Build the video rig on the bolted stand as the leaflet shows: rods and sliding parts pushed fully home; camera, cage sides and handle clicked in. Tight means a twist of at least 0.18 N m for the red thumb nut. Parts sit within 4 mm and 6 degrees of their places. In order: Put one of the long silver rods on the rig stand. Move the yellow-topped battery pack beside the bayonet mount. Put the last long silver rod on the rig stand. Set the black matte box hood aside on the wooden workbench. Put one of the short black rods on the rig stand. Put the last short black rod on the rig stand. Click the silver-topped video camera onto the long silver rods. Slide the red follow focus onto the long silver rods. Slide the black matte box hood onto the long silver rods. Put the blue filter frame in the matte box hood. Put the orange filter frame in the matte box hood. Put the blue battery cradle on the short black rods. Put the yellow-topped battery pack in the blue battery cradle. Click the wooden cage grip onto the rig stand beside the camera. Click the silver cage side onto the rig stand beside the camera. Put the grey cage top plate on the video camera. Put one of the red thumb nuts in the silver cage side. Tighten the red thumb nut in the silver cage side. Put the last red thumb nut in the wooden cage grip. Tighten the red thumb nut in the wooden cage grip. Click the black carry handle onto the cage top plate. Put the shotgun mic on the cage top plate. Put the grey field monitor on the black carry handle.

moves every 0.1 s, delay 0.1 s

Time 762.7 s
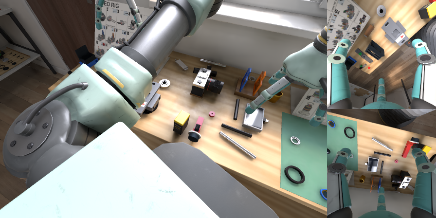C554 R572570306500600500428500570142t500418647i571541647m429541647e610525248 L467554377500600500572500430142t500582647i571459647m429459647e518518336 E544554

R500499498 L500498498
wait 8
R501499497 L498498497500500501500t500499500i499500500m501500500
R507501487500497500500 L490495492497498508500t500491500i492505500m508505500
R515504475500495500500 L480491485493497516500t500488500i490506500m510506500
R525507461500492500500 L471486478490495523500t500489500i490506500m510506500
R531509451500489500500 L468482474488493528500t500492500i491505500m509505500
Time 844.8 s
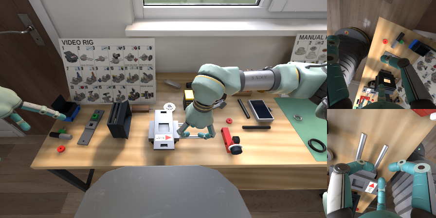C550 R526617320496600500494500400036t500474633i522513632m478513632e598552311 L398590307500600500422500563120t500506645i586451637m414451638e357538251 E499549

R490494502500508500500t500489507i515509513m485508513
R484492503499511500500t500478513i519511512m482510512
R480490504499513500500t500476511i523513509m477513509
R477489505499516500500t500473506i523513503m477513503
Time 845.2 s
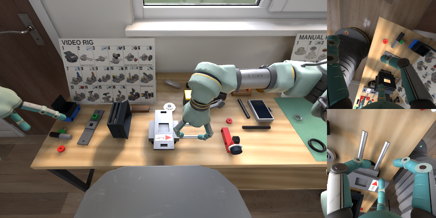C550 R523615321496600500487500401064t500462640i536521643m464521643e595552313 L398590307500600500422500563120t500506645i586451637m414451638e356538251 E499549

R474487506500519500500t500472502i524514501m475514501
R472486506500521499500t500475500i519511500m480511500
R470485507500522499500m488507500
R469485507500522500500
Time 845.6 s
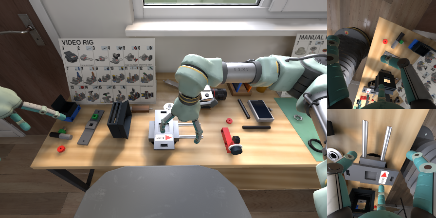C550 R514611323497600500466499406131t500427647i564537647m436537647e586551317 L398590307500600500422500563120t500506645i586451637m414451638e357538251 E499549

R469485507500521500500
R470485506500521500500
R470486506499521500500
R470487507499522500500
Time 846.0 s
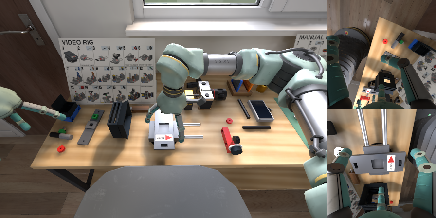C550 R503606326498600500442499418142t500420647i569540647m431540647e575550320 L398590307500600500422500563120t500506645i586451637m414451638e357538251 E499549

R469488507500522500500
R470489507500521499500
R471490506500519500500
R475492505500517500500
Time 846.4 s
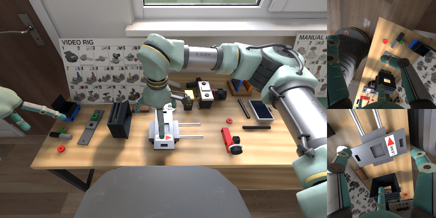C550 R492602329498600500423499437142t500420647i569540647m431540647e563549322 L398590307500600500422500563120t500506645i586451637m414451638e357538251 E499549

R478494505500515500500
R481495504500513500500
R482495504500512500500
R482495503500512500500
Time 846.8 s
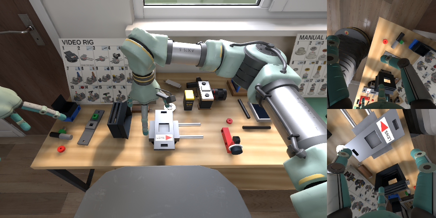C550 R484600331499600500412499453142t500420647i569540647m431540647e554548323 L398590307500600500422500563120t500506645i586451637m414451638e357538251 E499549

R482495503501512500500
R482495504501512500500
R482495504500512500500
R481494504500513500500
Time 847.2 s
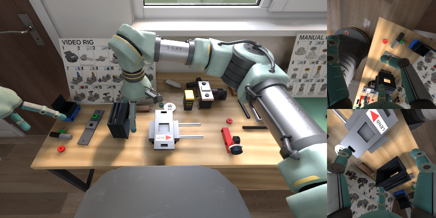C550 R477599333499600500406499466142t500420647i569540647m431540647e547547322 L398590307500600500422500563120t500506645i586451637m414451638e357538251 E499549

R480494504500514500500
R477494504500516500500
R476494505500516500500
R478494505500515500500
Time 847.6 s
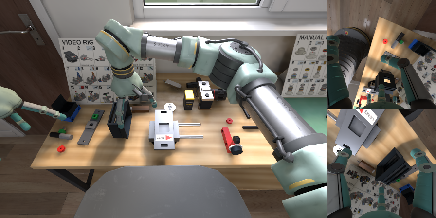C550 R469597335500600500401500486142t500420647i569540647m431540647e536546321 L398590307500600500422500563120t500506645i586451637m414451638e357538251 E499549

R482495504501513500500
R489496502
hold
R500498499500501500500
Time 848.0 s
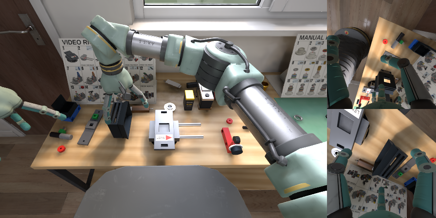C550 R463596336500600500400500499142t500420647i569540647m431540647e531546320 L399590307500600500422500563120t500506645i586451637m414451638e357538251 E499549

hold
hold
hold
R502510499
R502521498
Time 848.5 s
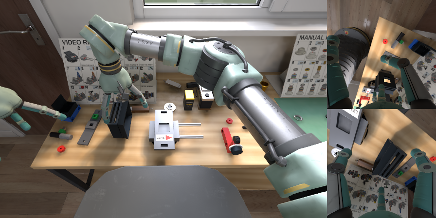C550 R462596337500600500400500500142t500420647i569540647m431540647e531545320 L398590307500600500422500563120t500506645i586451637m414451638e357538251 E499549

R502529498
R502529499
R502527499
R501523499
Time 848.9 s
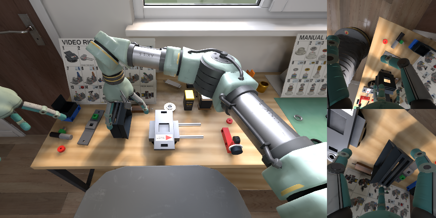C550 R463606336500600500400500500142t500420647i569540647m431540647e531551320 L398590307500600500422500563120t500506645i586451637m414451638e357538251 E499549

R501514498
R501506499
hold
hold
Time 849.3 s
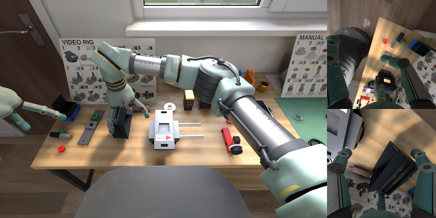C550 R463611336500600500400500500142t500420647i569540647m431540647e531556319 L398590307500600500422500563120t500506645i586451637m414451638e357538251 E499549

hold
Rt500508500i493496500m507496500
Rt500512500i490494500m510494500
Rt500511500i490494500m510495500
Rt500508500i501501500m503498500
Rt500500501i494498501m505498501
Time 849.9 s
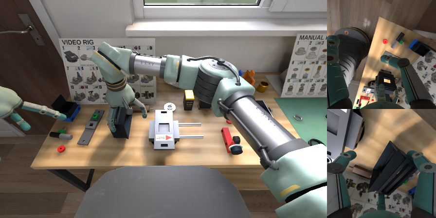C550 R463611336500600500400500500124t500431647i561534647m438535647e531556320 L398590307500600500422500563120t500506645i586451637m414451638e357538251 E499549

Rt500511503i475487502m524487502
Rt500529501i453473495m546475496
Rt500542496i439467485m560468485
Rt500532495i440473484m560473485
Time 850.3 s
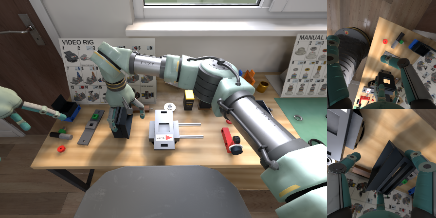C550 R463611336500600500400500500108t500445650i560527647m440527647e531556320 L398590307500600500422500563120t500506645i586451637m414451638e357538251 E499549

Rt500512498i443482487m557481487
Rt500458501i501516499m500515499
Rt500461501i500519499m501518499
Ri499520498m502519498
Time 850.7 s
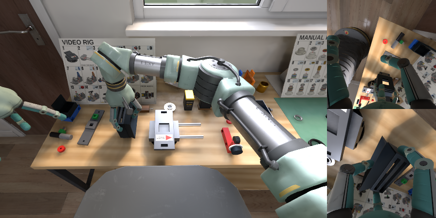C550 R463611336500600500400500500090t500464648i560513647m440515647e531556320 L398590307500600500422500563120t500506645i586451637m414451638e357538251 E499549

Ri497512499m503511499
Ri494510499m506509499
Ri492508500m508507500
Ri491505501m509504501
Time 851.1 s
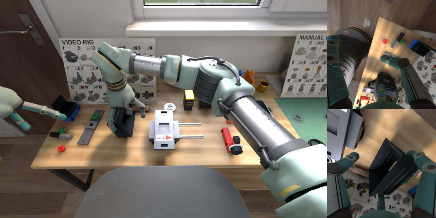C550 R463611336500600500400500500121t500436647i561535645m439535645e531556319 L398590307500600500422500563120t500506645i586451637m414451638e357538251 E499549

Ri491501502m510501502
Ri489499502m511499502
Ri487497502m512497502
Ri486496502m513496502
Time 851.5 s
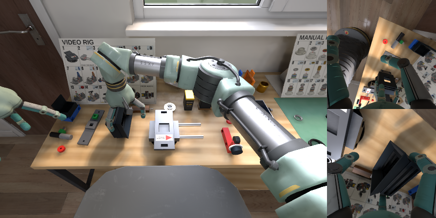C550 R463611336500600500400500500125t500435647i561541644m440540645e531556319 L399590307500600500422500563120t500506645i586451637m414451638e357538251 E499549

Ri485494502m514494502
Ri484493502m515493502
Ri484492503m516492503
Ri483491503m517492503
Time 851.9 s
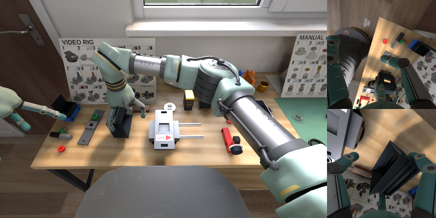C550 R463611336500600500400500500122t500435647i560539645m439537645e531556319 L398590307500600500422500563120t500506645i586451637m414451638e357538251 E499549

Ri483491502m518493502
Ri482492502m518494502
Ri481493502m519495502
Ri480494502m520495502
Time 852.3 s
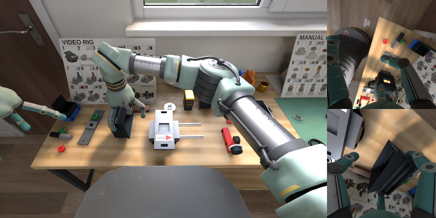C550 R463611336500600500400500500119t500435647i560533646m440533646e531556319 L398590307500600500422500563120t500506645i586451637m414451638e357538251 E499549

Ri479495501m521495501
Ri478496501
R501493498m522496501
R501483498i477497501m523496501
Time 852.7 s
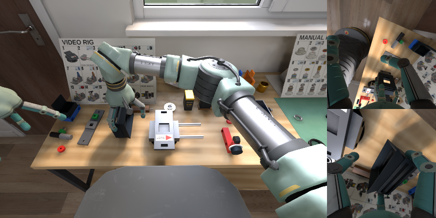C550 R463611336500600500400500500118t500435647i560531646m440532646e531556319 L398590307500600500422500563120t500506645i586451637m414451638e357538251 E499549

R501473499i476497501m524496501
R501468499i475497501m525496501
R501471499m526496501
R501481498i474497500m527496500
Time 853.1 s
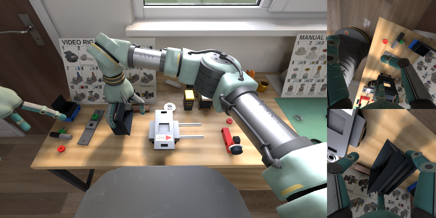C550 R463604336500600500400500500117t500435647i560531646m440532646e531551320 L398590307500600500422500563120t500506645i586451637m414451638e357538251 E499549

Ri473498500
Ri472498500m528497500
R501498499i471498500m529497500
Rm530497500
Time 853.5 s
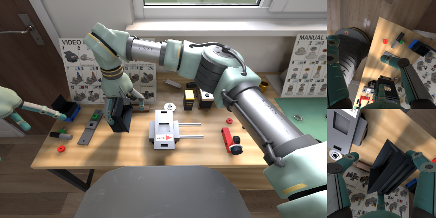C550 R463600336500600500400500500118t500435647i560532646m440532646e531548320 L398590307500600500422500563120t500506645i586451637m414451638e357538251 E499549

Ri470497500
Ri469497500m531497500
Rm532497499
Ri468496499m533497499
R507497499500499500500i467496499
